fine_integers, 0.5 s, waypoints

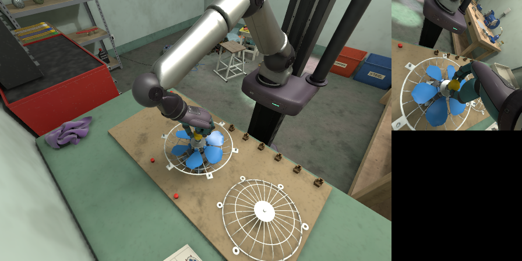R 534 -6 178, 0 0 -100, -86 50 0, 23, tips 15 27 124, 24 65 125, 6 65 125, -10 42 56, -22 41 51. Base. Camera 795 263 626, -45 -48 -76, -70 71 -3
53353,-618,17819,-15653,27219,45,2348,1506,2674,12419,2367,6546,12533,603,6499,12507,-997,4237,5611,-2176,4147,5075,0,0,0

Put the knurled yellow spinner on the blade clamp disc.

53470,-753,16759,-15742,27373,-29,879,1698,4402,11886,2199,5488,12262,588,5648,12205,-1009,4262,5605,-2100,4066,5117,2,-6,-4
